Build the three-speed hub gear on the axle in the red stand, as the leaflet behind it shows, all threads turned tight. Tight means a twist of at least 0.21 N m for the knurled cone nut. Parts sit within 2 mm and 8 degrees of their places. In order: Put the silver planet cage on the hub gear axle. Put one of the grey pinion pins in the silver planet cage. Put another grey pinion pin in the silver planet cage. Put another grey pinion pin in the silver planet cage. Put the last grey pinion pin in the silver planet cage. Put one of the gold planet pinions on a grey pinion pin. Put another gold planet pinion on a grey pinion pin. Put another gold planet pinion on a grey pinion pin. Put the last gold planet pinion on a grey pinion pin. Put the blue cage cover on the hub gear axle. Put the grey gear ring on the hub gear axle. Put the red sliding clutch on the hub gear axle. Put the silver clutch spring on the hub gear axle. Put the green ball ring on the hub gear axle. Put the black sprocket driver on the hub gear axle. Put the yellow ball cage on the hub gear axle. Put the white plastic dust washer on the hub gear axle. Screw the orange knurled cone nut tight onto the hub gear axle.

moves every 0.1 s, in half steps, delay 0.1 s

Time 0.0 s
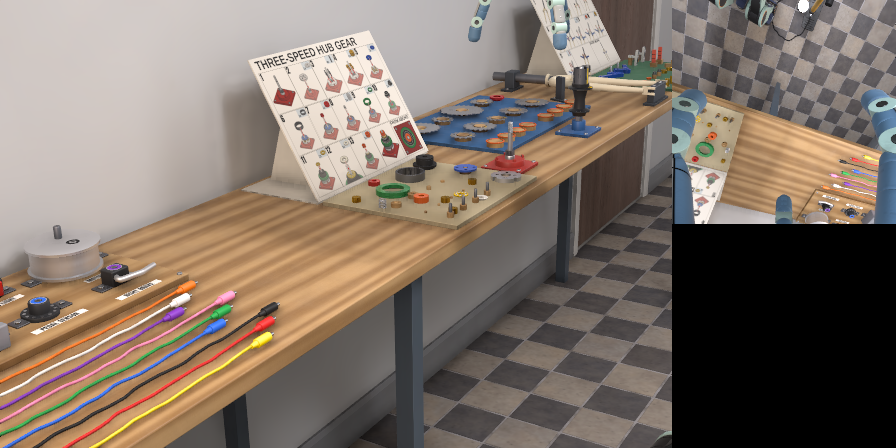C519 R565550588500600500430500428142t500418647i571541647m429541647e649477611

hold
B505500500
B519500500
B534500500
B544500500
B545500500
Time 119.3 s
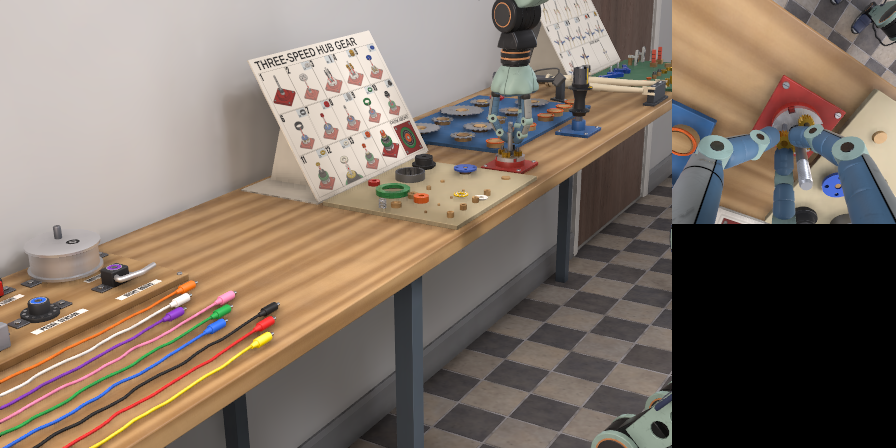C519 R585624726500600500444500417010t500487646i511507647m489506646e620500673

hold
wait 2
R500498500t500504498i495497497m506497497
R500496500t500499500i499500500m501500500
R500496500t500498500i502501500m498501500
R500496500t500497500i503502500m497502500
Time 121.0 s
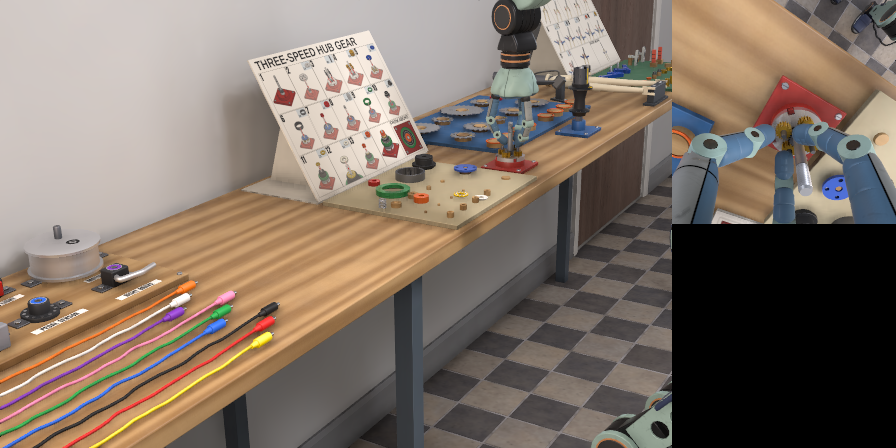C519 R585624726500600500444500417019t500482646i515509647m485509646e619501674

R500470500t500494500i505503500m495503500
R498448499t500482500i516509500m484509500
R490430493500502500500
R464440477500510500500
R435464460500518500500
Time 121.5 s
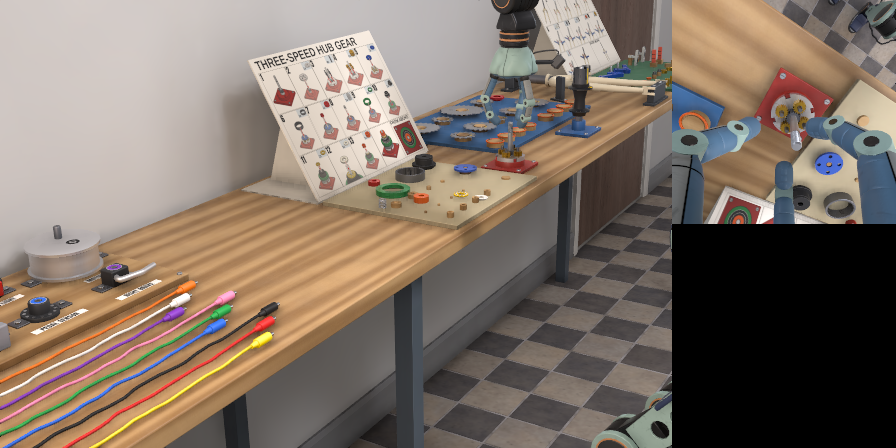C519 R582611724500600500441500419053t500465646i530517647m470517646e622495667

R413500447500524500500
R408528445500526500500
R418542450498522501500
R435550460498518501500
R461544478
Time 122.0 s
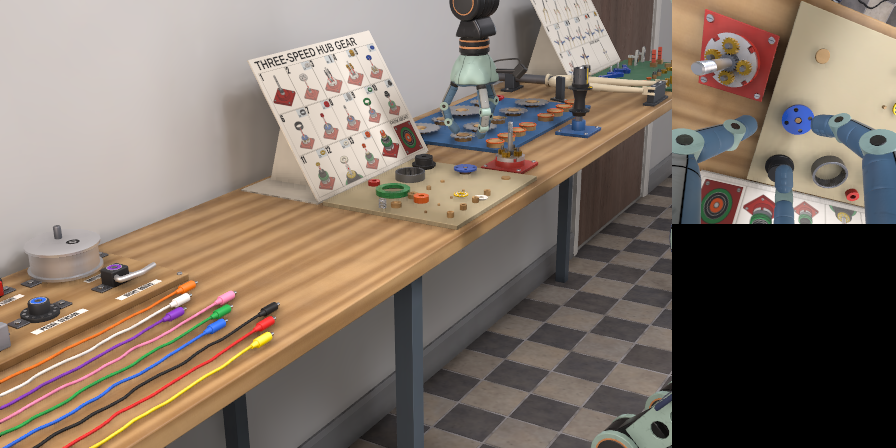C519 R561616711501600500426501432056t500464646i531518647m469518646e613498664

R483530490501504502500
R495514497
R499506498
hold
hold
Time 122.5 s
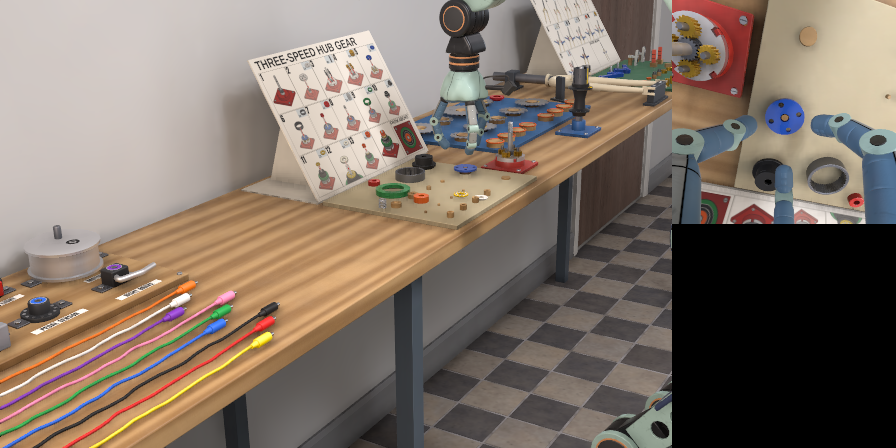C519 R557622709500600500424500435056t500464646i531518647m469518646e608502665

R504516499
R506532498
R504536499
R502534499500502500500
R502528499
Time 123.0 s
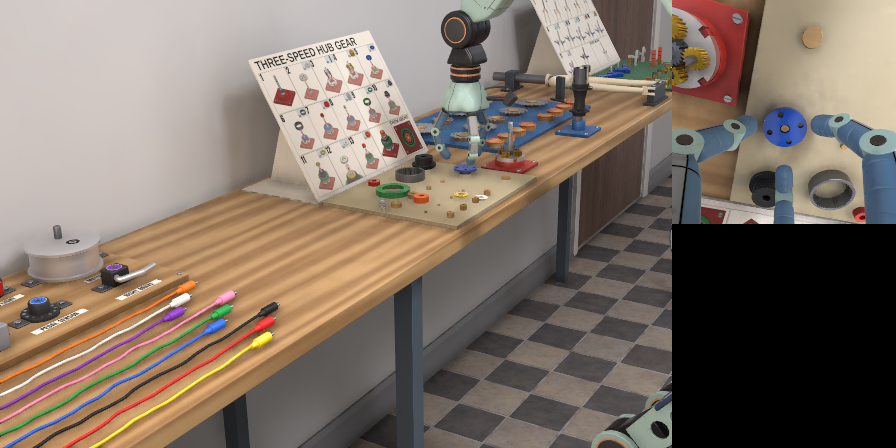C519 R558629709500600500424500435056t500464646i531518647m469518646e606506667

R500516500500500500500
hold
hold
Rt500505500i495497500m504498500
hold
Rt500505500i495497500m504498500
